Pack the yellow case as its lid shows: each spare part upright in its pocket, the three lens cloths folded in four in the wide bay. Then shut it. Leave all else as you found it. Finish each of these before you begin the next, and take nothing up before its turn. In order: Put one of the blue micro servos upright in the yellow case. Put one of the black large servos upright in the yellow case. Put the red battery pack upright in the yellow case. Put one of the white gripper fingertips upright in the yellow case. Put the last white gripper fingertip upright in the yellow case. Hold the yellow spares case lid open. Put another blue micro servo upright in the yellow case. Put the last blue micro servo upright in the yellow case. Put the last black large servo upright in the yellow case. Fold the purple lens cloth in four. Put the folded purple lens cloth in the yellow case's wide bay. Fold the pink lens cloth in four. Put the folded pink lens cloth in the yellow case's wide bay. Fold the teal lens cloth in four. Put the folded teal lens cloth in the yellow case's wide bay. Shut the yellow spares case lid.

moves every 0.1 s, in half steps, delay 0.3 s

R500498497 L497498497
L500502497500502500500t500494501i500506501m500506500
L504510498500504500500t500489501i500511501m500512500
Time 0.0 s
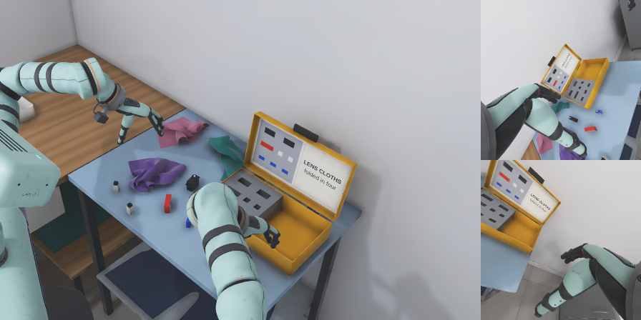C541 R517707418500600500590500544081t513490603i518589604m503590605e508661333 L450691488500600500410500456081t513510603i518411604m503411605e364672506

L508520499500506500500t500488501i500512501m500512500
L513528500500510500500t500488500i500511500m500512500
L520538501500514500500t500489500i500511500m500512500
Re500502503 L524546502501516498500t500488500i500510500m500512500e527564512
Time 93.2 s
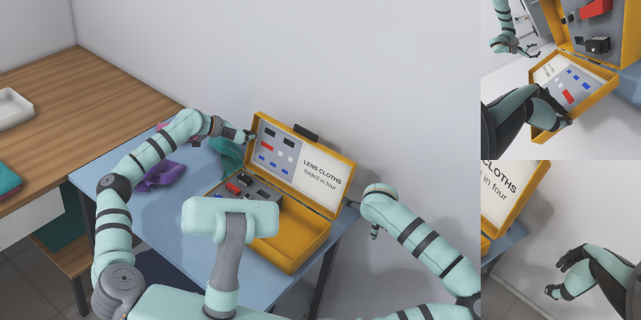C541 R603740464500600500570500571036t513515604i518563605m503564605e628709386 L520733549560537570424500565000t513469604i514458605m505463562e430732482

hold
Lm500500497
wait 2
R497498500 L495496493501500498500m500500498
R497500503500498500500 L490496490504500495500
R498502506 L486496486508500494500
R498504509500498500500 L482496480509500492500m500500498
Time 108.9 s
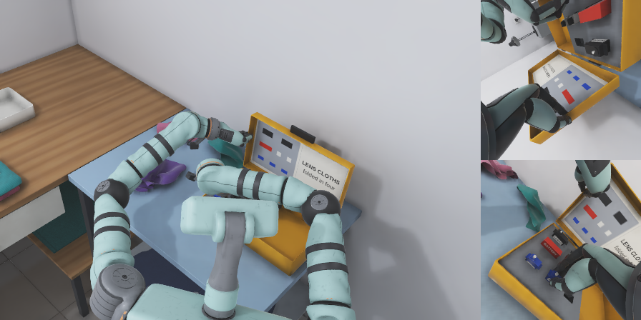C541 R507759503499600502566499575007t512528604i516547605m504548605e557708448 L519732547562534571424500565000t513468604i514458605m506463554e428737481

R500498497
hold
hold
Rt502515495i500490496m500495498
Rt500505499i500496499m500498500
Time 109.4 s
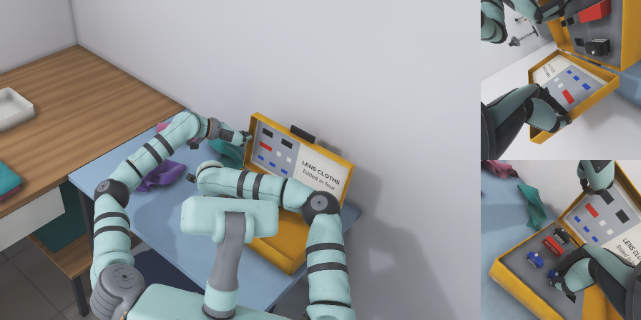C541 R507760503499600502566499575007t512528604i516547605m504548605e558708449 L519732547562534571424500565000t513468604i514458605m506463554e428737481

Rt500499500i500501500m500501500
Rt500499500i500501500m500501500
Rt500499500i500502500m500502500
Rt500498500i500502500m500502500
Rt500495500i500507500m500506500
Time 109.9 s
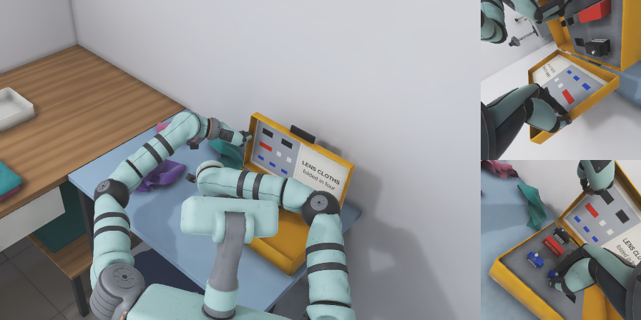C541 R507760503499600502566499575010t512526605i516549606m503549606e558708449 L519732547562534571424500565000t513468604i514458605m506463554e428737481

Rt500494500
Rt501496500i501504500
Rt501499500
hold
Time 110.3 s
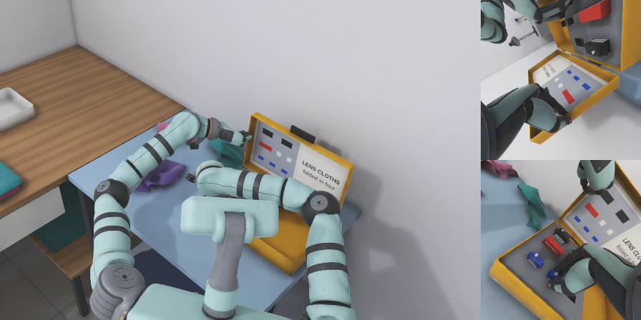C541 R507760503499600502566499575021t512522605i516555606m503555606e558708449 L519732547562534571424500565000t513468604i514458605m506463554e428737481

hold
Le504494501
Le498478499
Le497468497
Rt500501500 Le497466497
